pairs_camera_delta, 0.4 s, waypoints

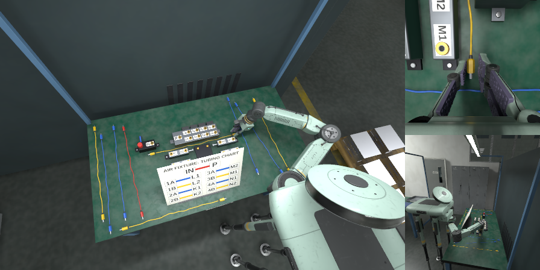R 207 -17 1312, -38 47 80, -28 -88 39, 20. Base. Camera 1189, 8 -43 -90

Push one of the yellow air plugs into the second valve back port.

position x=-1 y=+4 z=+8 rotation rx=+0.1 ry=+0.0 rz=+0.0 | base forward=+0 left=+0 turn_left=+0.0
